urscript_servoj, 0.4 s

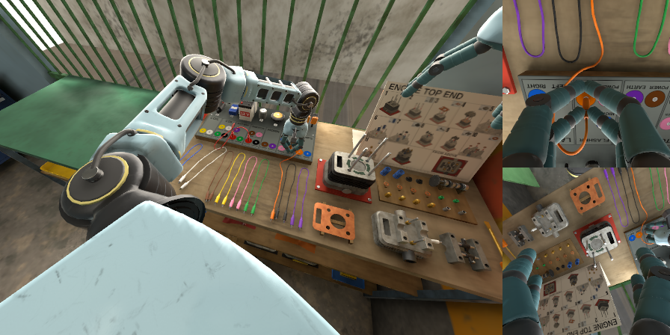R joints 126 -11 -126 24 -38 107 122, 547 -25 1228, 0 0 -100, 0 100 0, 112, tips 19 -66 131, 19 66 131, -19 66 131, -19 -66 131. L joints 94 37 -113 71 -81 71 147, 570 259 886, 1 1 -100, -43 90 0, 0, tips 19 4 131, 19 -8 132, -19 -9 131, -19 9 131. Torso joints 709. Base. Head 43 54. Camera 107 51 1400, 43 40 -81, 68 -74 0
servoj([2.1987, -0.1989, -2.2052, 0.4175, -0.6577, 1.8684, 2.1217]) # right
rq_move(0) # right
set_thumb([0.019, -0.066, 0.131]) # right
set_index([0.019, 0.066, 0.131]) # right
set_middle([-0.019, 0.066, 0.131]) # right
set_ring([-0.019, -0.066, 0.131]) # right
servoj([1.6357, 0.6532, -1.9808, 1.2371, -1.4088, 1.2330, 2.5677]) # left
rq_move(255) # left
set_thumb([0.019, 0.004, 0.131]) # left
set_index([0.019, -0.008, 0.132]) # left
set_middle([-0.019, -0.009, 0.131]) # left
set_ring([-0.019, 0.009, 0.131]) # left
set_torso([0.709])
set_base([0.000, 0.000, 0.0000])
set_head([0.7439, 0.9377])

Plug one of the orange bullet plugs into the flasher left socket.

servoj([2.1777, -0.2236, -2.2103, 0.3596, -0.6627, 1.8893, 2.1035]) # right
servoj([1.5491, 0.5490, -1.9277, 0.9649, -1.2622, 1.3583, 2.3793]) # left
set_thumb([0.019, 0.001, 0.129]) # left
set_index([0.019, -0.001, 0.129]) # left
set_middle([-0.019, -0.003, 0.129]) # left
set_ring([-0.019, 0.003, 0.129]) # left
set_base([0.000, 0.000, 0.0002])
